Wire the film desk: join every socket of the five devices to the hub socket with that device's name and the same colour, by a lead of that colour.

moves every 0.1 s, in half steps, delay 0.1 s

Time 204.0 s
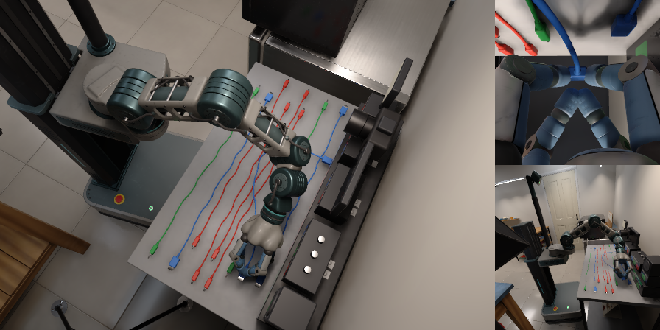C568 R501737276462559429543443430013t500478656i522500657m500510650r492500650e489657353

R522416556498476502500t500518491i471500482m500486491r513500491
R530440573498468502500t500522488i466500478m500481487r518500487
R531464579498464500500t500525486i462500474m500477483r522500483e455452551
R531484581496462500500t500524486
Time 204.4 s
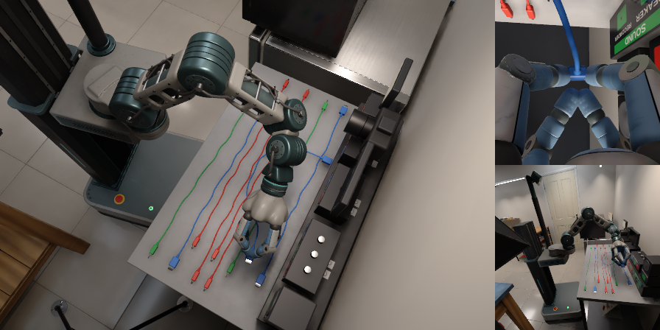C568 R506719286474558423554442439013t500478656i523500656m500510651r492500650e480642363

R531494581498462500500t500519491i469500481m500485490r514500490
R533500583498462500500t500517492i471500483m500487492r512500492
R533500583498462500500t500516493i473500485m500489493r511500494
R531500581498462500500t500514494i476500487m500491495r508500495
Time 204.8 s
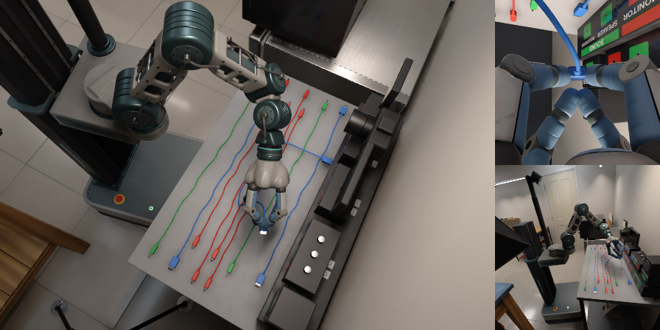C568 R514717304498556417569441458013t500478656i523500656m500510651r492500650e472635373

R531502583498462500500
R531502581498462500500t500515493m500490494r509500494
R533500581498462500500
R533500581498462500500
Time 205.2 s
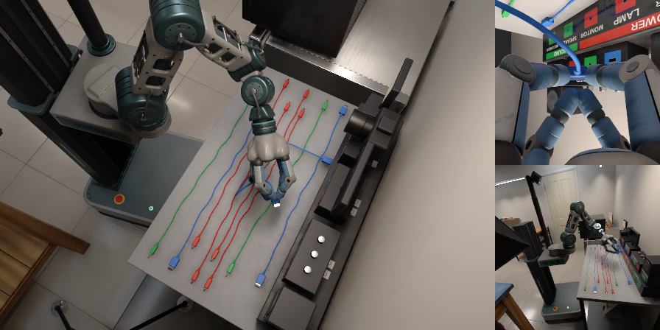C568 R521717321521554419578440480014t500477656i523500657m500510651r491500651e467631381

R531500581498462500500
R531500581498462498500e473498513
R531500579498462498500e470504503
R530502577500462498500t500517492i473500485m500488492r512500493e472504501
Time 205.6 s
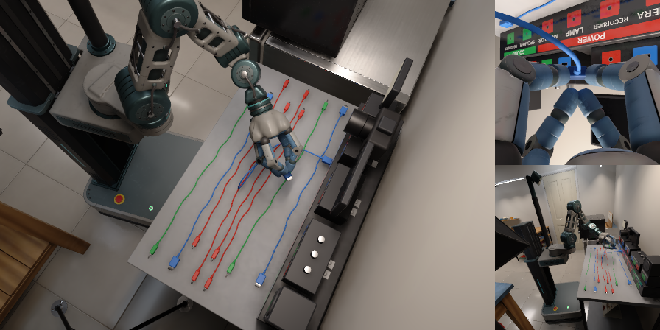C568 R528717339543553427580440504014t500477656i523500657m500510651r491500651e462629386

R535502579500460498500t500520489i468500480m500483488r516500488e478500504
R541502578498460498500t500516492i473500484m500488492r511500492e487502505
R546504572498462498500r511500493
R556506558500464498500
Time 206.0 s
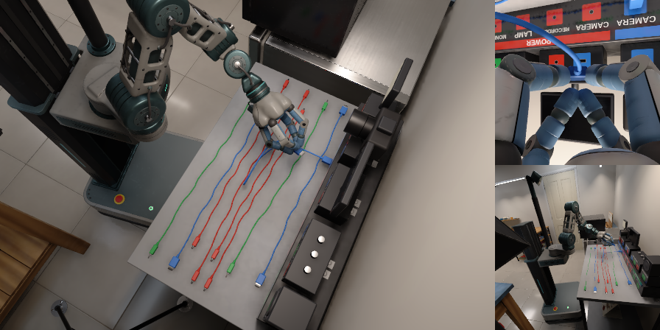C568 R537717358565551443574439530014t500477656i523500656m500510651r492500650e458631387

R569512547500466498500t500520490i468500480m500483489r516500489
R573514522500474500500t500523488i463500476m500479485r520500485
R568512497500484500500t500526485i459500471m500475481r524500481
R551508485t500529482i456500465m500471476r528500476
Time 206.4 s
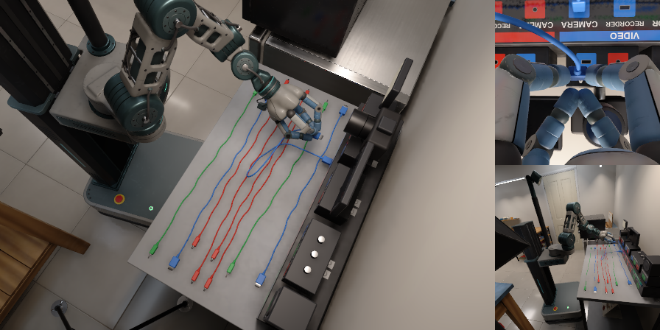C568 R550719367575550457566439544013t500478656i523500656m500510651r492500650e462632387

R531506485t500532479i453500460m500468471r531500472
R513502493500498500500
Rt500527484i458500468m500473478r525500479
R500500498t500522488i464500475m500479485r519500486
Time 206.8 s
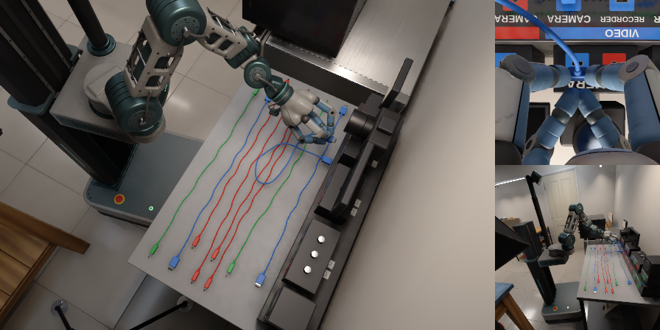C568 R558721364576550460564439546012t500478655i522500656m500509650r493500650e466634385

Rt500517492i471500482m500486491r512500492
Rt500513494i476500486m500491494r507500495
R502502498
R506506497
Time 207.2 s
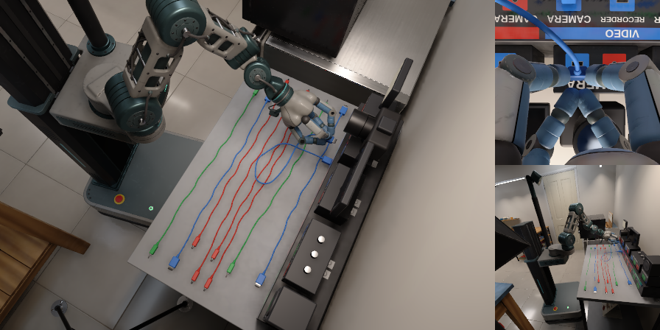C568 R558721364577550460564439547014t500477656i523500656m500510651r492500650e466634385

R510512495
R513518495
R513520493
R513516493
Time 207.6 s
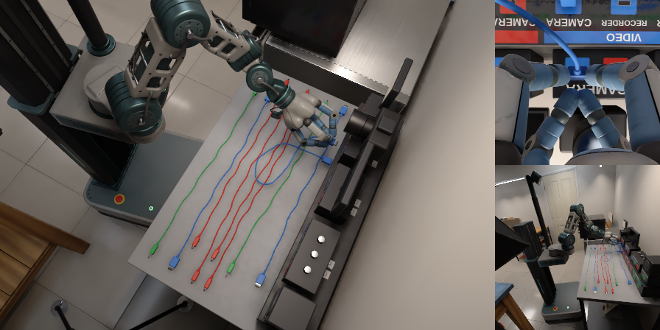C568 R560723363577550460564439547015t500477656i523500656m500511651r491500650e468636385

R513510493
R512506495
R512504495
R512500495
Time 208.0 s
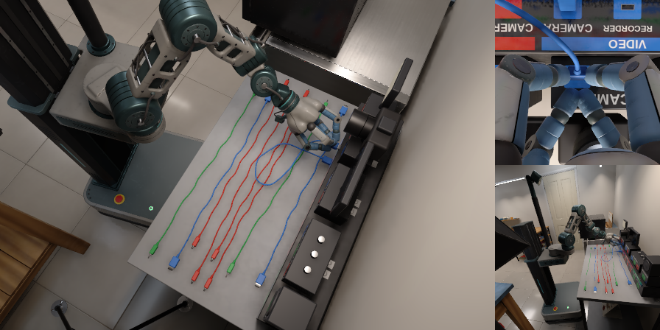C568 R562726362577550460564439547015t500477656i523500656m500511651r491500650e471638385

R510498495
R509500493
R508498495500500496500
R508494495497500492500t500516493i473499484m500487492r511500493
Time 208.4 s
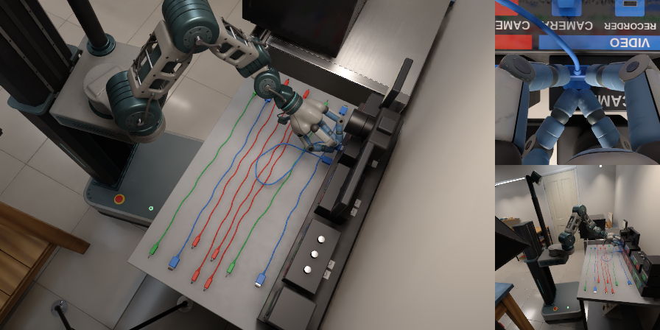C568 R564726361577550460564439547015t500477656i523500656m500511651r491500650e473639384

R512494495495500490500t500520490i468499480m500483488r516500489
R517494490497500492500t500523487i464499475m500478484r520500485
R523494490497500494500t500526485i460499470m500474480r524500481
R527492485497500494500t500529483i456499466m500471476r527500477
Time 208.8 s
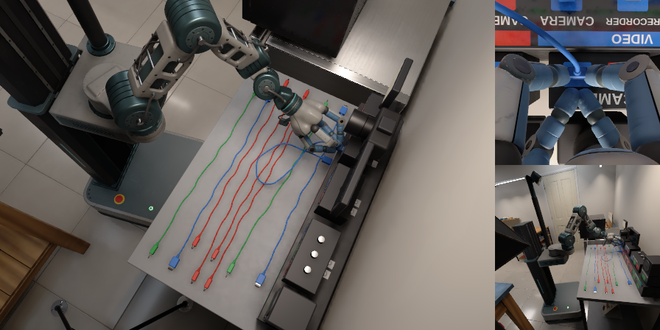C568 R565725360578547459562438548014t500477656i522500656m500510651r492500650e474640385

R523496488t500532480i453500461m500468472r530500473
R521496488499500494500t500532479i454500462
hold
hold
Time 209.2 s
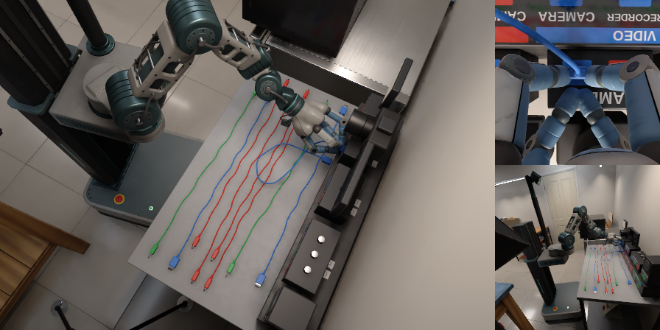C568 R567725360579546459562438548013t500478655i522500656m500510651r493500649e474640385

R510498495t500525485i462500474m500475480r523500481
R500500500t500509496i486500493m500491494r509500494
R498500502t500499500i501500500m500501500r499500500
R496500502t500497500i503500500m500503500r497500500
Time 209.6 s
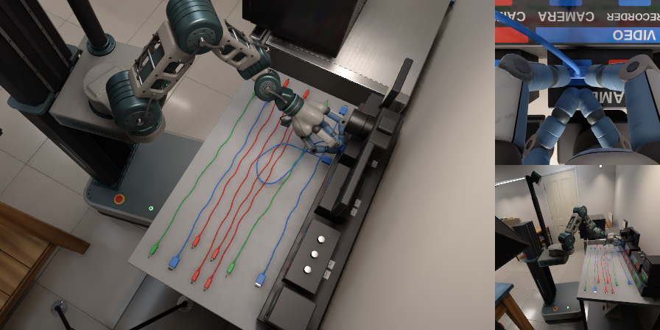C568 R566725360579545459561437548014t500477655i523500656m500510651r493500650e474640385

R487498505t500497500i503500500m500503500r497500500
R473496513
R454488523i500500499
R436480525m500505501r493500502
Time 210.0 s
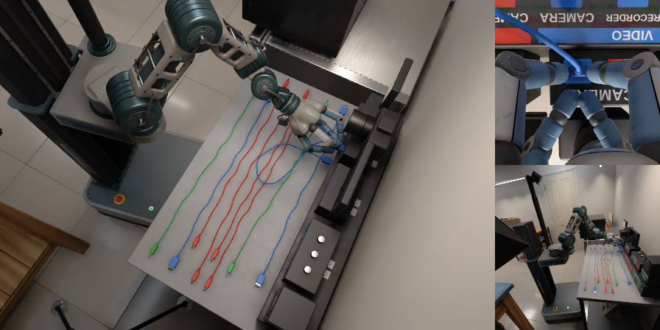C568 R563724361580544459560436548022t500474656i527500657m500514651r489500650e473640386

R422476506500500502500t500499501i502500501m500510504r488500505
R415476475503502506500t500498501m500511504r486500505
R427482437505502510500t500497501i503500501m500510504r489500504e421468434
R444490411505502510500t500498501r492500503
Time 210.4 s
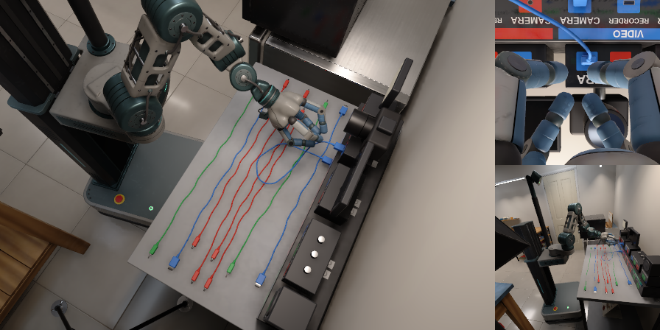C568 R548720362579545459561437548031t500473656i528500657m500522654r479500654e462633386

R455498396505500510500m500504502
R461504396505500512500r497500501e437488418
R461510398505500512500
R457514398505500510500m500501500
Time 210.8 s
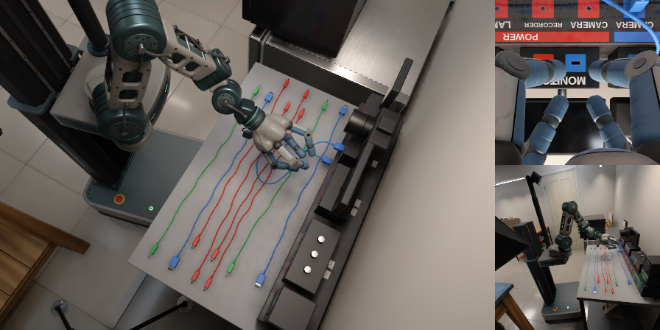C568 R538719342575552460566440545039t500470657i530500657m500529657r471500657e448629369

R461524402505500510500m500501500
R463528401507500509500
R461532402507500509500
R462538404505498510500
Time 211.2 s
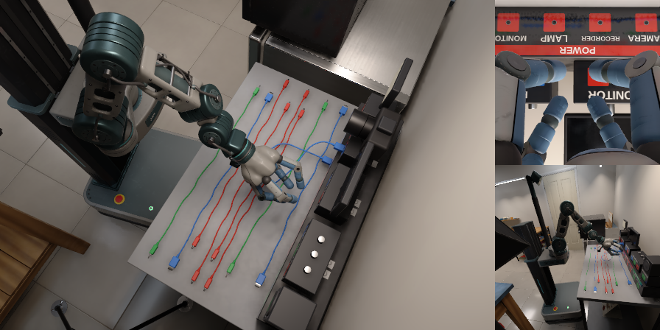C568 R529724321571559462570443543040t500470657i530500657m500530657r471500657e440629356

R464542407505498510500
R464544411505500510500
R468540423505500508500
R475534438503500506500
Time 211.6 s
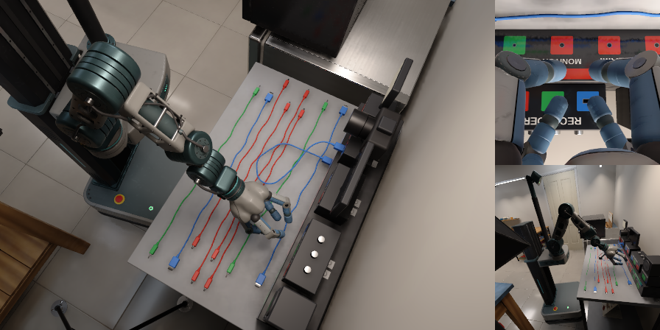C568 R522733301567565465574446541040t500471657i530500657m500530657r471500657e438633343

R483524458502500504500
R489514475
R495504488
hold
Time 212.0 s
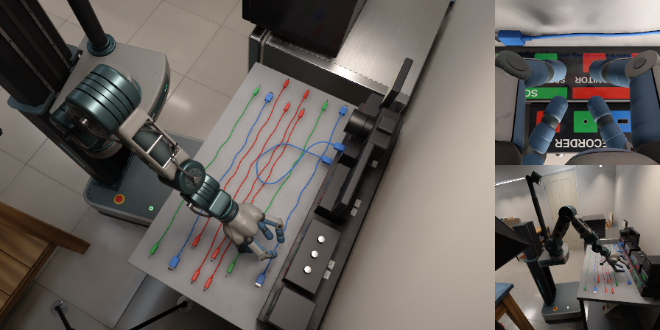C568 R518738292565568466575448540040t500471657i530500657m500530657r471500657e438636336

hold
hold
hold
R506508497t500506500i495500500m500495500r505500500
R512514495t500512500i489500500m500489500r511500500
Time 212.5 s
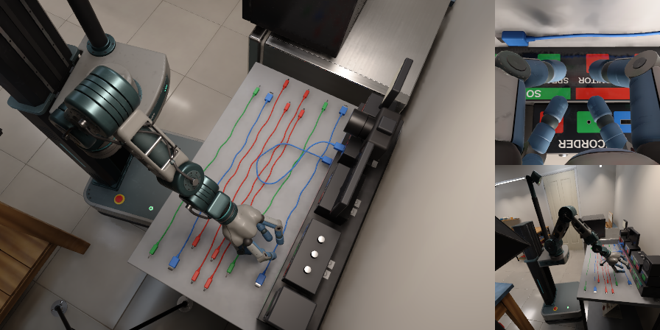C568 R517739291565568466575448540040t500471657i530500657m500530657r471500657e438637336

R513518493t500512500i489500500m500489500r511500500
R515518492t500511500i489500500m500488500r512500500
R515520492t500505500i495500500m500495500r505500500
R515520492500500502500t500504500i495500500m500495500r505500500
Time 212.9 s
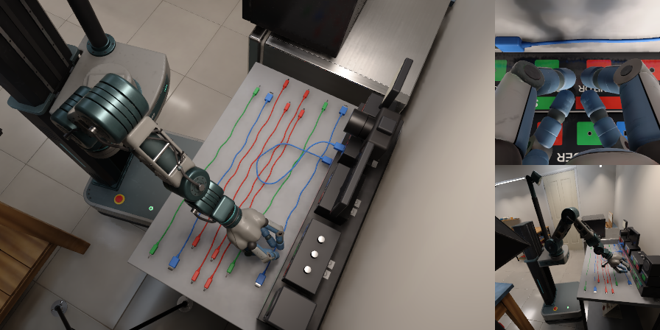C568 R520742289565568466575448540013t500485658i517500657m500517658r483500657e441639334

R515520492t500501499i499500499m500499499r501500499
R515520492t500507496i490500495m500489495r511500495
R512522495t500501500i497500500m500497500r502500500
R510522495t500506497i490500495m500490495r510500495
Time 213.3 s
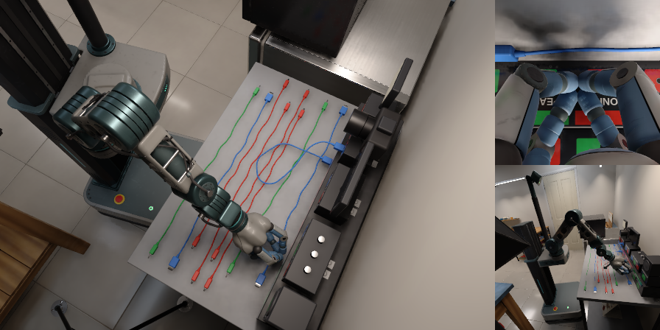C568 R524747288565568466576448540004t500489656i512500656m500511656r488500656e446643332

R508524497t500501500i499500499m500499499r502500499
R506522497t500502500i498500499m500498499r502500499
R504520500
R502516500t500502499
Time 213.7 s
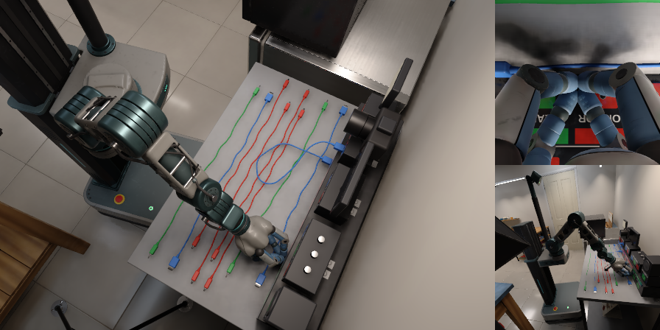C568 R525752287565568466576448540004t500489657i513500656m500511656r489500656e449646330

R498512502r502500499
R490506505t500498501i500500502m500501502r499500502
R479504510t500502499i498500499m500498499r502500499
R467504516t500506497i492500496m500491495r509500495
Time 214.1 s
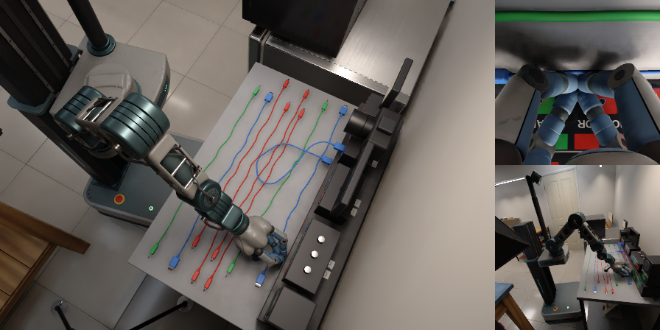C568 R524753288565568466575448540005t500489657i511500657m500513657r487500657e450647329

R466506518t500510495i488500493m500486492r514500492
R468504518t500508496i490500494m500489494r511500494
R473504513
R479504510i491500495r510500495
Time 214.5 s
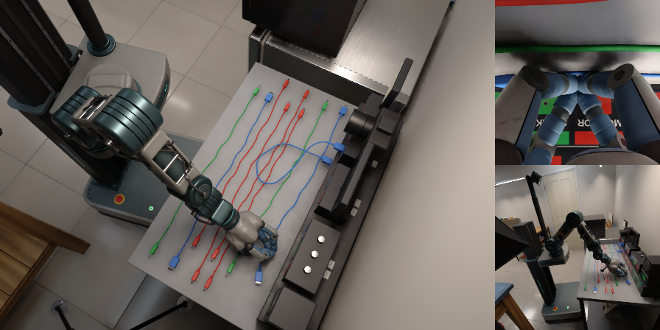C568 R518753291565568466575448540001t500490656i510500656m500510656r489500656e447645330

Rt500506497e490500503
Rm500491495
Ri492500496
Rr509500495
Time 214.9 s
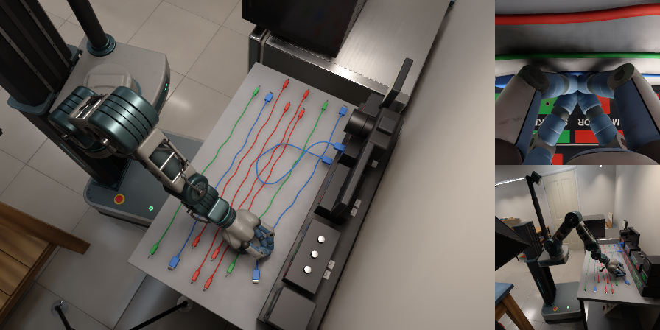C568 R516753292565568466575448540001t500490656i510500656m500511656r489500656e445645331

hold
hold
hold
hold
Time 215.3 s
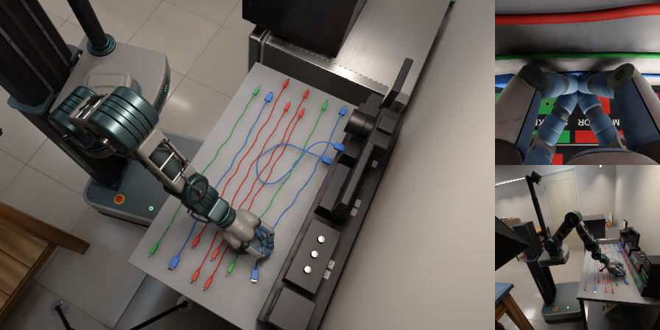C568 R516753292565568466575448540001t500490656i511500656m500511656r489500656e445645331

R496494500t500503498i495500497m500494496r506500496
R496480500t500492500i506500500m500506499r495500499
R500456500t500480501i518500501m500518501r482500501
R500438500500502500500t500478502i522500502m500522502r478500502
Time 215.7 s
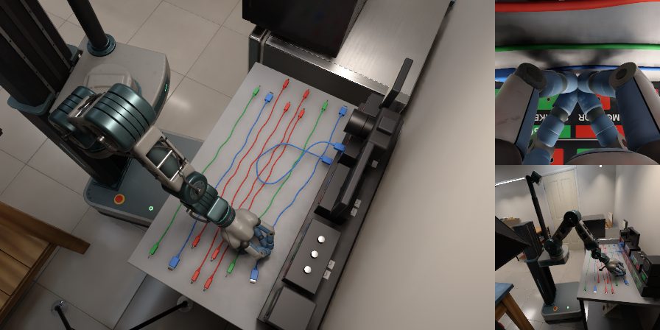C568 R515750292565568466576448540009t500486656i514500656m500514655r486500656e444643332

R500426500500512502500t500485501
R500424498502522504500
R500442498502530504500r497500500
R499464494503534506500t500499500
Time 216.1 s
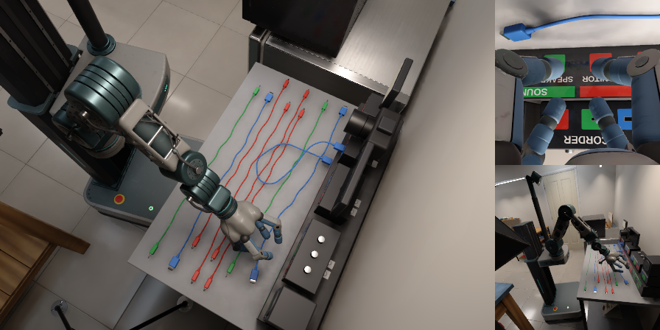C568 R515735292560570460580449531048t500467658i533500658m500533658r467500658e438634339

R499480494505536506500
R499488492504538504500
R497494492504540504500
R497496494504538504500
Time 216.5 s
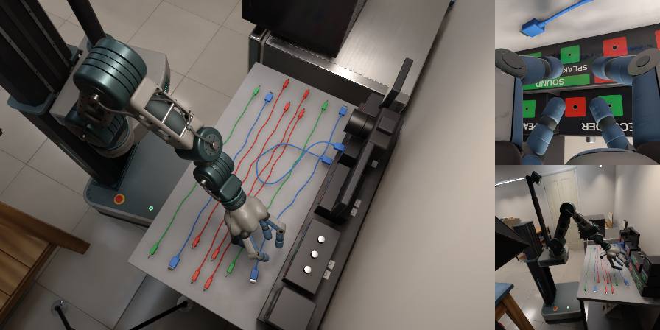C568 R514731290546573449587451508049t500466658i534500658m500534658r466500658e441631346

R498498496504538504500
R497498494504538504500
R499500494504538504500
R497500494504538504500
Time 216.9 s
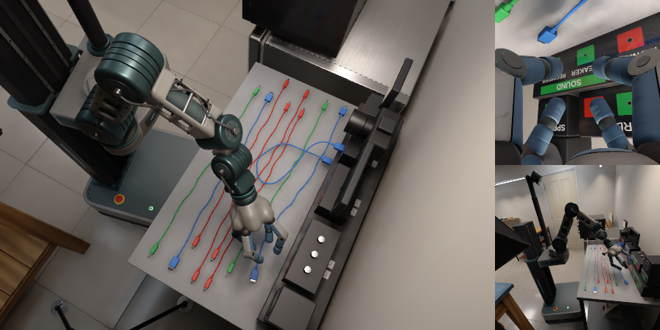C568 R513731288528576441586453481049t500466658i534500658m500534658r466500658e449632350

R497500494504536504500
R497500494506536503500
R497500494506536501500
R497498494506538501500e534520498
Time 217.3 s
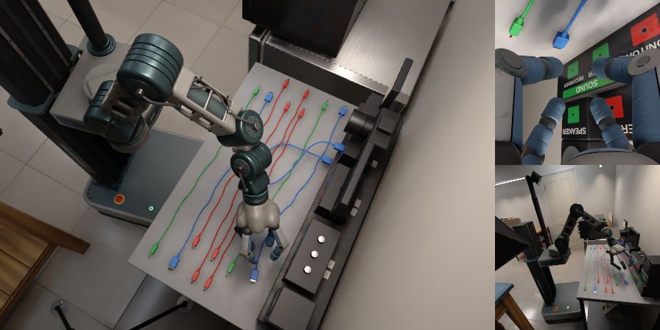C568 R512731287509579440577457454049t500466658i534500658m500534658r466500658e459635352

R495498494504538502500
R495500492504536502500
R497500494506536499500
R495498492506536499500
